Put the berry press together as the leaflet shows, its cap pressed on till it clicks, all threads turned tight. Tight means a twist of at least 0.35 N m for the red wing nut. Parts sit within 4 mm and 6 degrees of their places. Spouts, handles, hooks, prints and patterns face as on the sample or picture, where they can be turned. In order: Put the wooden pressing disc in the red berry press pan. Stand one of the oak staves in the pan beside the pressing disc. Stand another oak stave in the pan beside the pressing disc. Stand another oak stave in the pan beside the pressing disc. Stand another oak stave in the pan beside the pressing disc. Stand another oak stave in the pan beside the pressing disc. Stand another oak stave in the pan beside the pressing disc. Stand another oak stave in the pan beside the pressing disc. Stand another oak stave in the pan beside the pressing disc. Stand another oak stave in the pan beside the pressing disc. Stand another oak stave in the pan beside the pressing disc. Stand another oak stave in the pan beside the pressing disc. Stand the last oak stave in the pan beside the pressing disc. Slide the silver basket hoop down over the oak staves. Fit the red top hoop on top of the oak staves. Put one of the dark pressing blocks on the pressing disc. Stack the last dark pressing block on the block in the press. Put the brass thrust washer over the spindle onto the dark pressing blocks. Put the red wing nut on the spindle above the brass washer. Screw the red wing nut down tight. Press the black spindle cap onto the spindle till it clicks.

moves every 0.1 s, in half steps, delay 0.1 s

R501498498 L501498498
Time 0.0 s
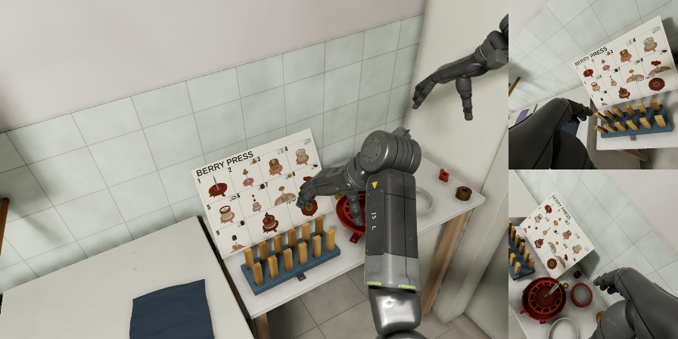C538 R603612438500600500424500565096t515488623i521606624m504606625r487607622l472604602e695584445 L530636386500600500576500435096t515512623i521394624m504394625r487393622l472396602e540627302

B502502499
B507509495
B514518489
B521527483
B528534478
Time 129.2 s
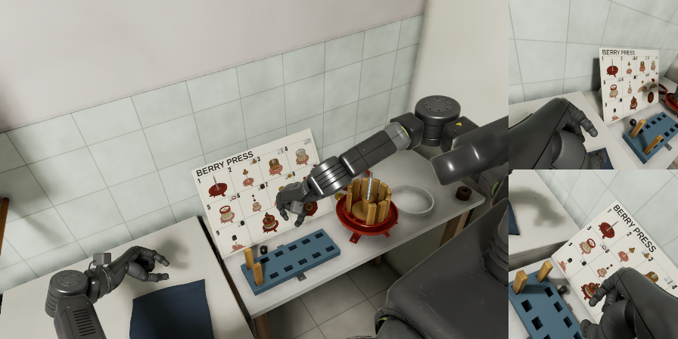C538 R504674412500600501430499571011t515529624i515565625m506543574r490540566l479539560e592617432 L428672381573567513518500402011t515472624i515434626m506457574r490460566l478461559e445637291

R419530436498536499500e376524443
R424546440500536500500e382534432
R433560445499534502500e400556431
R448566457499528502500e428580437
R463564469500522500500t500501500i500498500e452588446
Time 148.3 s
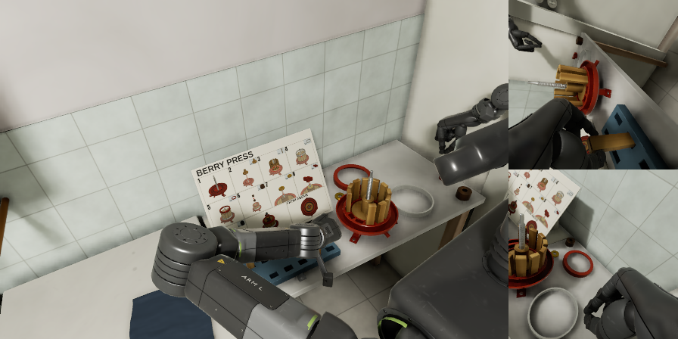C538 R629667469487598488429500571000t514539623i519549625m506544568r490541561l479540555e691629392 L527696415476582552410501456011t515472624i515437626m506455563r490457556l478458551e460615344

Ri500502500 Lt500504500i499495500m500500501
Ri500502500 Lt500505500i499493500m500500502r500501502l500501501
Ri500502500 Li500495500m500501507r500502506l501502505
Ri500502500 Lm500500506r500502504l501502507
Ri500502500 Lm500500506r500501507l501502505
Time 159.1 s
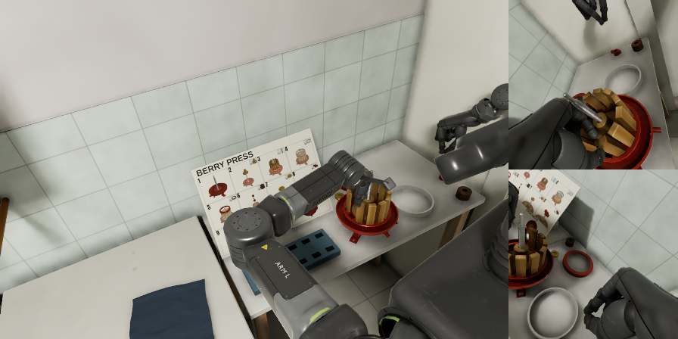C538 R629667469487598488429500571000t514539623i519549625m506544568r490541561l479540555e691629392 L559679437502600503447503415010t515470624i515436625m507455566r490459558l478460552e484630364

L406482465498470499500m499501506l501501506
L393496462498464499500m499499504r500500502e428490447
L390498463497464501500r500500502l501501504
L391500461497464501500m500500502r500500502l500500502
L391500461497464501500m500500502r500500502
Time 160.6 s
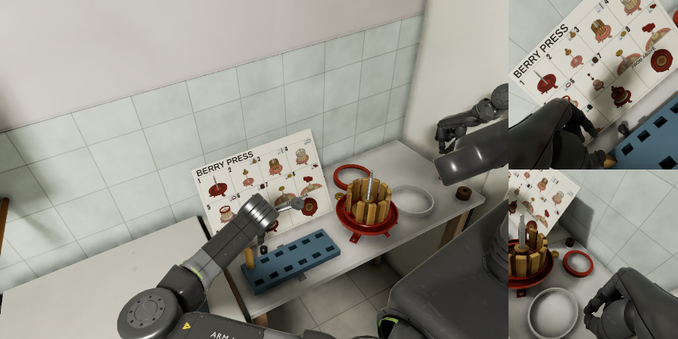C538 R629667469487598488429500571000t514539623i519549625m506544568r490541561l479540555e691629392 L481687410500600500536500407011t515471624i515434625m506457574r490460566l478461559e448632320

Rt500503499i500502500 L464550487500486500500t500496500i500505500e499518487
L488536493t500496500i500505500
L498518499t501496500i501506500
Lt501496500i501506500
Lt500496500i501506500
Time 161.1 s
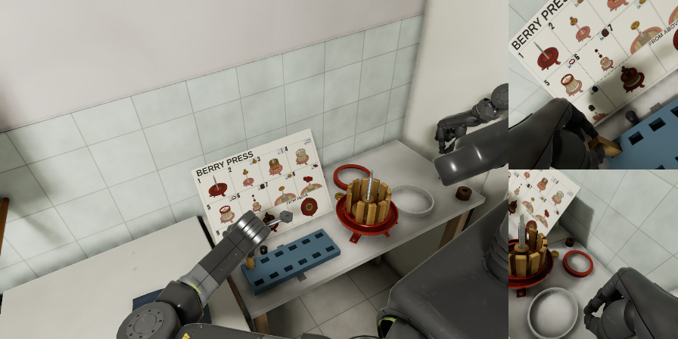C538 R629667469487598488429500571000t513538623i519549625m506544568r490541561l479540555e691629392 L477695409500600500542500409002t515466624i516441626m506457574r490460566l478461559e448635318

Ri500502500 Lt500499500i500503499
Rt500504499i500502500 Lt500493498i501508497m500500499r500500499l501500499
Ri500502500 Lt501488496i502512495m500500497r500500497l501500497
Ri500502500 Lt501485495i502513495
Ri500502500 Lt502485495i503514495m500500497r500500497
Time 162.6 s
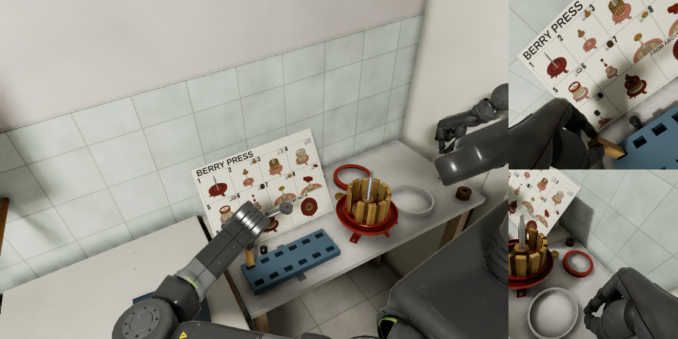C538 R629667469487598488429500571000t513539623i519549625m506544568r490541561l479540555e691629392 L479685410500600500538500408000t515465624i516443626m506456564r490459557l479459551e447631319

Ri500502500 L555468523500532500500m500499499r499498499l500500499e508478531
Ri500502500 L563476526500538500500
Ri500502500 L564480528500540500500
Ri500502500 L566482529501538498500
Ri500502500 L567486527501538498500
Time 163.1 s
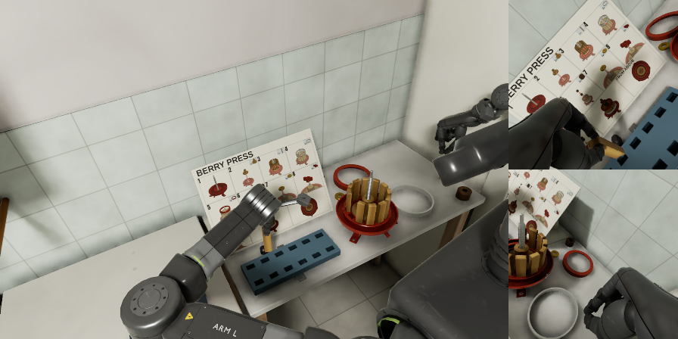C538 R629667469487598488429500571000t514539623i519549625m506544568r490541561l479540555e691630392 L494679417499600500508500400001t515465624i516443626m506455563r490457556l478459550e450627327

Ri500502500 L567490527501538498500
Ri500502500 L569492528500540500500
Ri500502500 L569494528500538500500
Ri500502500 L569494528501538498500e529494547
Ri500502500 L567494527501538498500
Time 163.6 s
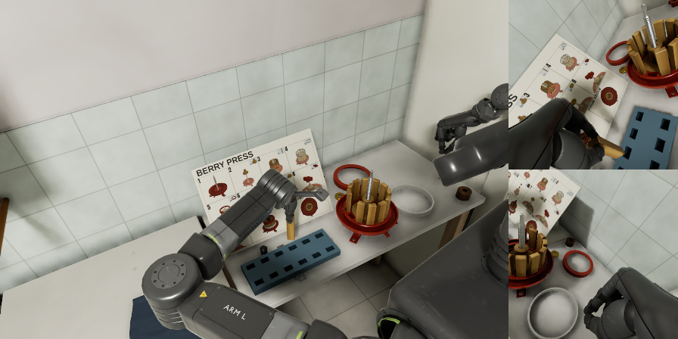C538 R629667469487598488429500571000t514539623i519549625m506544568r490541561l479540555e691630392 L512678424500600499475499403001t515465624i516443626m506455563r490457556l478459550e456627339

Ri500502500 L567494527501540498500
Ri500502500 L569498528500540500500
Ri500502500 L569498528500538500500
Ri500502500 L570498529501538498500
Ri500502500 L569498528501538498500
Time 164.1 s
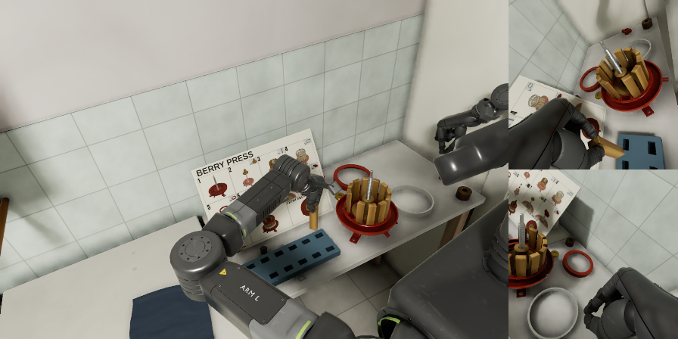C538 R629667469488598488429500571000t514539623i519549625m506544568r490541561l479540555e691629392 L530677432500600499444499417001t515465624i516443626m506455563r490457556l478459550e466628351

Ri500502500 L569498528503540499500
Ri500502500 L569496528502540501500
Ri500502500 L569498528500538500500e567506549
Ri500502500 L569498528501538498500e574504549
Ri500502500 L565498526503536499500
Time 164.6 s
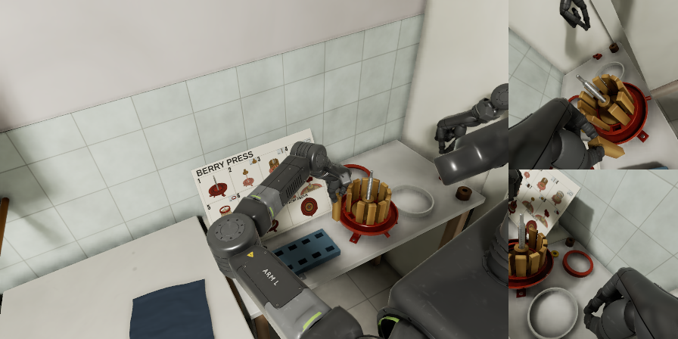C538 R629667469488598488429500571000t514539623i519549625m506544568r490541561l479540555e691629392 L547677439500600499419500441001t515465624i516443626m506455563r490457556l478459550e482631363

Ri500502500 L560500522502534501500
Ri500502500 L545506517502526501500e562498529
Ri500502500 L525514507502514501500e536494518
L506516502e514494507
Rt500503499 L499508497500502500500
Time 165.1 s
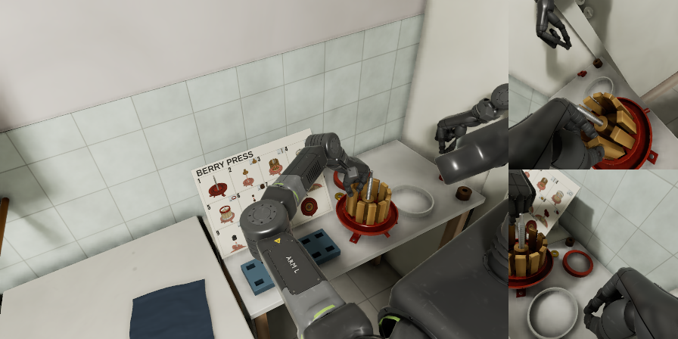C538 R629667469487598488429500571000t514539623i519549625m506544568r490541561l479540555e691629392 L557680444500600500410500457001t515465624i516443626m506455563r490457556l478459550e494631369

hold
hold
hold
hold
hold
Ri500502500
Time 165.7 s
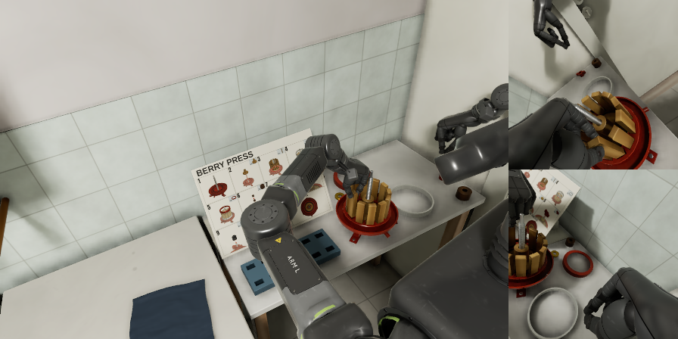C538 R629667469487598488429500571000t513539623i519549625m506544568r490541561l479540555e691629392 L557680444500600500409500458001t515465624i516443626m506455563r490457556l478459550e494631369

Ri500502500 L499498497
Ri500502500
Ri500502500
Ri500502500
Ri500502500 Lt503485495
Ri500502500 L499498497501498498500
Ri500502500 L499500497501496498500
Rt501504499i500502500 L499504497501496498500
Ri500502500 L499506497
Ri500502500 L499508497503498499500
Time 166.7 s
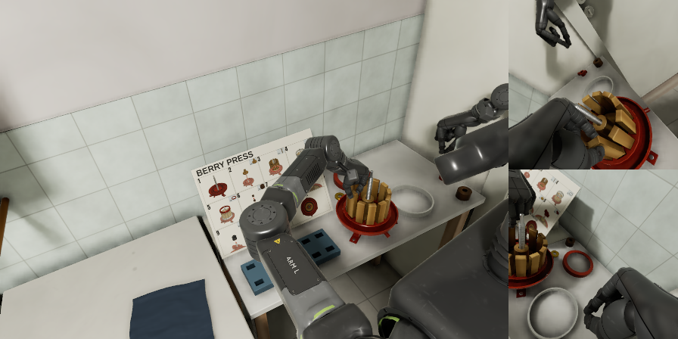C538 R629667469487598488429500571000t513539623i519549625m506544568r490541561l479540555e691629392 L557681444501600500410501456001t515465624i516443626m506455563r490457556l478459550e494632369

Ri500502500 L499510497
Ri500502500 L499512497
Ri500502500 L499512497
Ri500502500 L499510497
Ri500502500 L499510497
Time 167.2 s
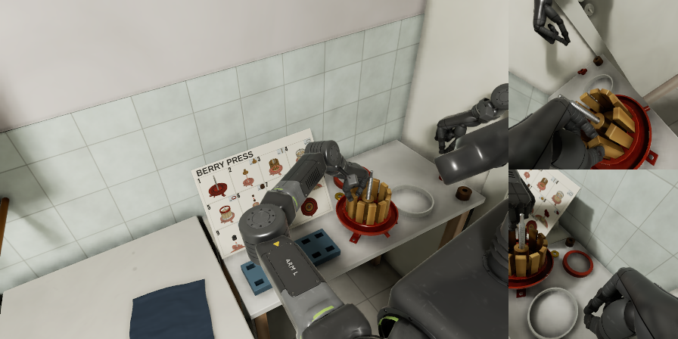C538 R629667469487598488429500571000t514539623i519549625m506544568r490541561l479540555e691629392 L557684444501600501411502455001t515465624i516443626m506455563r490457556l478459550e493634369

Ri500502500 L499510497
Ri500502500 L499508497
Ri500502500
Ri500502500
Ri500502500
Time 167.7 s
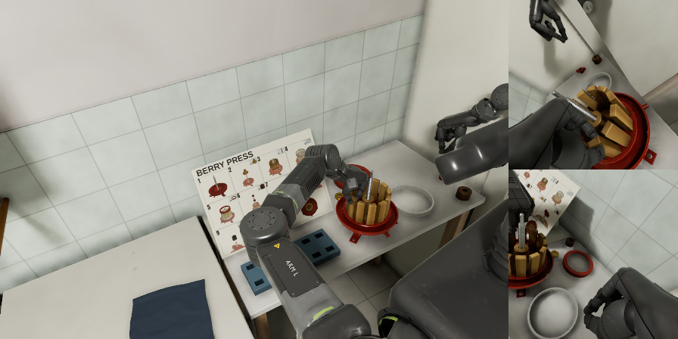C538 R629667469487598488429500571000t514539623i519549625m506544568r490541561l479540555e691629392 L557686444501600501411502455001t515465624i516443626m506455563r490457556l478459550e493635368

Ri500502500
Rt500504498i501502500
Rt500499500i500507502m500500502
Rt500486502i499524504m499499515
Rt499469503i502545502m498513540r500499501
Rt500452499i505551497m499544552r500500502l500500502
Rt501460497i505535495m501556539r500500502
Rt502477496r500500502
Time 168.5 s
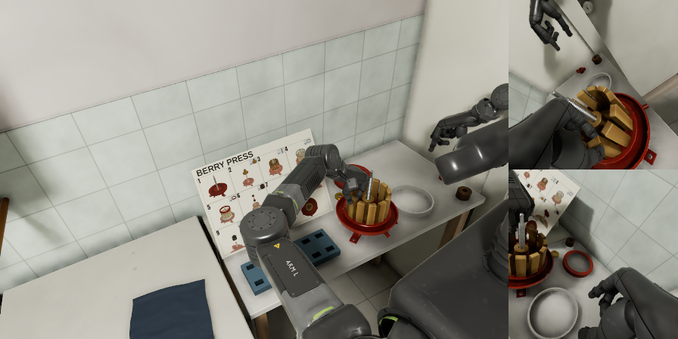C538 R629667469487598488429500571066t513501626i522596627m504568619r490541562l479540556e691629392 L557686444501600501411502455001t515465624i516443626m506455563r490457556l478459550e493635368

Rt501491498i501507498m501522502r500500502l500500502
Rm500512500r500500502
Rt500499500
Rt500502501i500499500m500498500r500499502l500499501 Lt502488496i502512496
R493498489502502501500t500508502i500492501m500490500r500499501 L499500497t501495499i501505499
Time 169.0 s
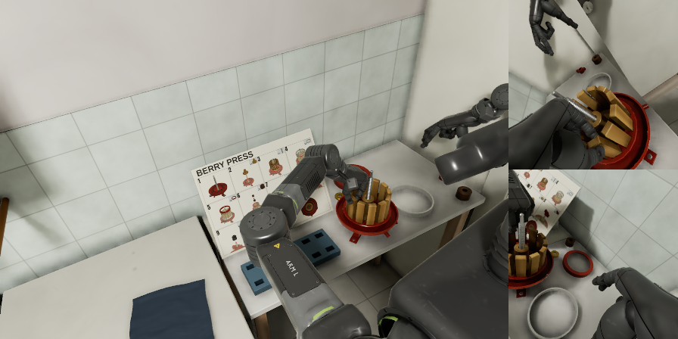C538 R629667469487598488429500571096t514486622i524605624m506605626r490541565l479540559e691629392 L557686444501600501411502455001t515465624i516443626m506455563r490457556l478459550e493635368

R488500476504506500500t500512502i500489501m500489500 Lt500501500i500499500
R478518456509512499500t500512501i500493499m500489500 L499500497
R470538442513520499500t500512500i500496498m500489500 Lt500502500i500498500
R470566438518526498500t500511500i500494499m500488500e521534433 L499490497t500502500
R474586445520528499500t500512500i500489500m500488500e518530436 L499474497500498500500t500504500i499495500m500500501
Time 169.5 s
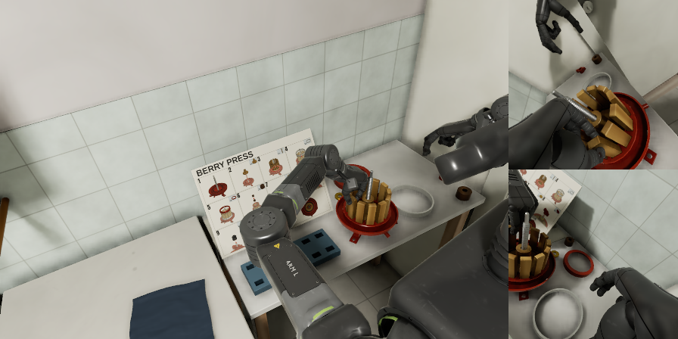C538 R625672461487599496437495578072t515503624i523592625m506588626r490540566l478539559e695635382 L557687444501600501411502455004t515467624i516441626m506455563r490457556l478459550e493635368

R479600458522528500500t500512500i500488500m500488500 L488458493495490496500t500505500i499494499m500500502r500501502l500501503
R482604468520526499500t500511500i500489500m500488500 L473452486491482490500t500503500m500501507r500502506l501503504
R486602475518524498500t500510500i500488500m500487500e500506494 L457452478489474485500m500501504r500501505l501502506
R487594482516522497500t500509500i500488500m500494500e499504508 L450456473487468484500m500501507r500503504l500501503
R492572488513516499500t500510500i500489500m500495500e495490524 L445464471485466484500m500500505r500502503l500500502
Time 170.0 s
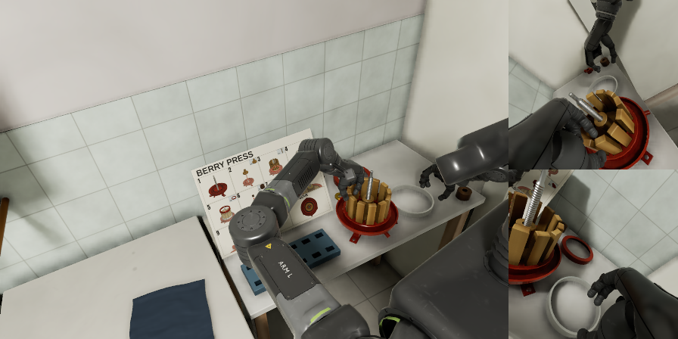C538 R620698452490598515456482588037t515519625i524573626m506568626r490540566l478539559e696638376 L552677440509600496418505443011t515472624i515435625m507456568r490459561l479461555e483631364

R496546494509510499500t500503500i500494500e496472535 L444474468485466484500m500500505r500501503l500500502
R501524498504506500500t500504500i500497500e497468531 L440484467485466482500r500500502
Rt501502499i500498499m500498499e498482516 L437490463485466482500r500500502l501500502e438498449
Rt501507498i500496499m500496498r500500499l501501499 L435496463485466482500r500499502l501500502e441500446
R498496499t501500500i501500500m500499500r499500500l501500500 L436502461485466484500e445502443
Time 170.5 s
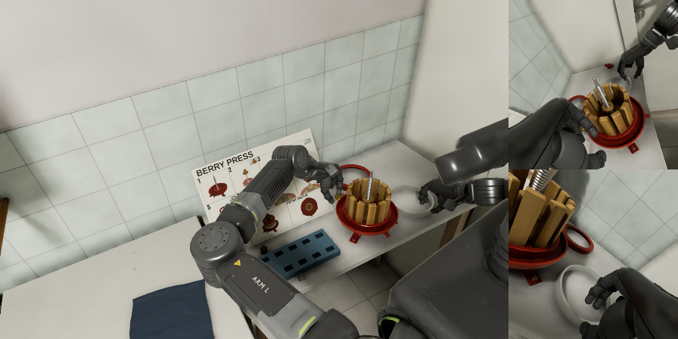C538 R620707451491598520462478590022t515527624i523564625m506565625r490540566l478539559e695634382 L538672432526596488440507421011t515472624i515435625m507456573r490461565l479461558e467630351

Rt500503500i500499500m500499500 L437508462485468484500e451508443
Rt500507499i499497499m500497499r500500497l500500498 L437512464485468484500e455510443
Rt500500501i500501500m500501500r501500500l500500501 L440516467485468484500e461510445
Rr500500501l500500501 L447520470487470484500e468514449
Rr500500502 L462516477490478488500e476506461
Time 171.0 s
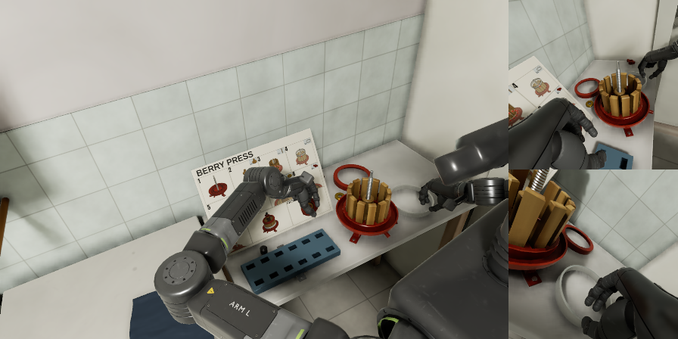C538 R620707451491597521462478590016t515532624i523563625m506563625r490540565l479539559e695634382 L523674423543589487466502406011t515472624i515435625m507456573r490460566l479461559e456632337

Rt500498500 L474512484494486493500e486506475
L486506493497494497500e493502489
L495502496e498500495
hold
hold
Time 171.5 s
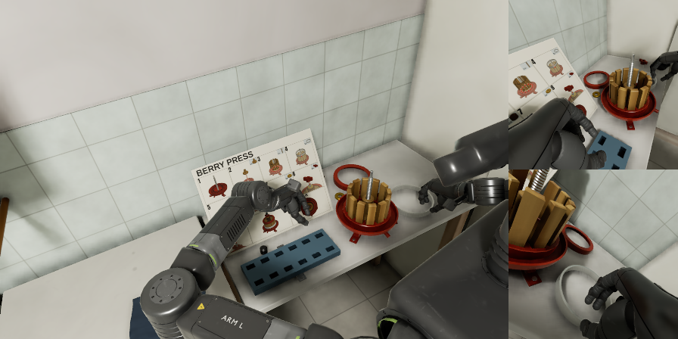C538 R620707451491597521462478590021t515529624i524564625m506564625r490540566l479539560e695634382 L519677420549586487474500403011t515472624i515435625m507456573r490460566l479461559e454633333

hold
R498504499e498490510
R498512499e493482523
R498524499e491472535
R500532500t500503500i500498500m500498500e486470544
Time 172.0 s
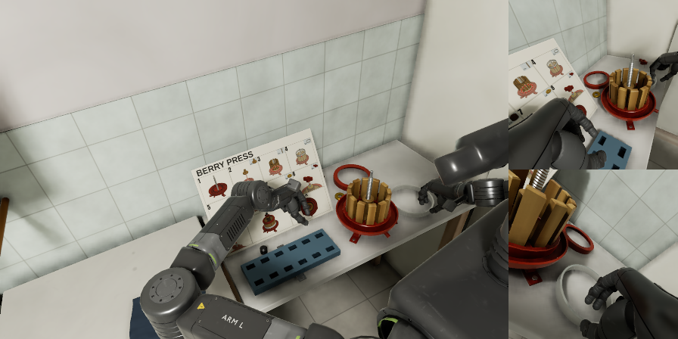C538 R620709451491597521462478590021t515528624i524564625m506564625r490540566l479539560e694631386 L519677420548586487474500403011t515472624i515435625m507456573r490460566l479461559e454633333

R500528500t500505500i500496500m500496500
R498520499502500501500t500505500m500496500
Rt500505500i500496500m500496500
R499502497500500500500t500504500i500496500m500496500
R499498497t500504500i500496500m500495500
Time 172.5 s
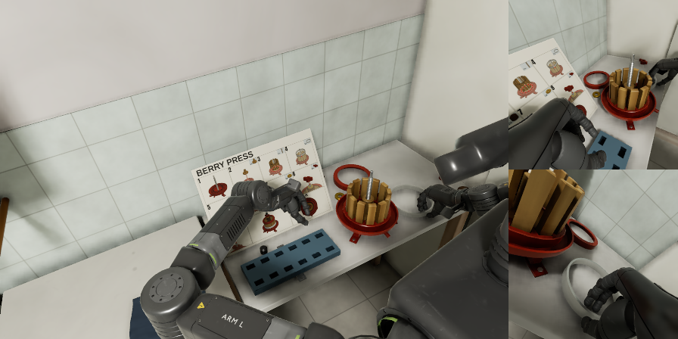C538 R620714452491597521462477590010t515534624i524560625m506560625r490540566l479539560e691627392 L519677420548586487474500403011t515472624i515435625m507456573r490460566l479461559e454633333

Rt500504500i500496500m500495500
Rt500504500i500495500m500495500
Rt500505500i500495500m501500500
Rt500507498i499497499m500496498
Rt502523490i497490495m499489494r500500498l500500498
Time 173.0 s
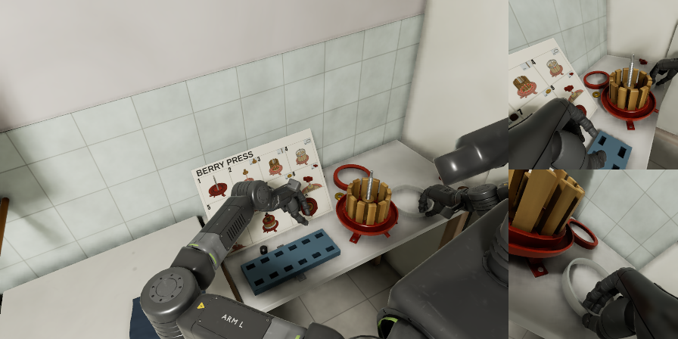C538 R620714452491597521462477590003t515538625i525555626m507556626r490540566l479539560e691627392 L519677420548586487474500403011t515472624i515435625m507456573r490460566l479461559e454633333

Rt505536480i495483491m498482490r500500497l501500497
Rt505534481
Ri498482492m498481490r500500497l501501497
Rt505534481i501481491m497480489r500500497
Ri500480491l500500498
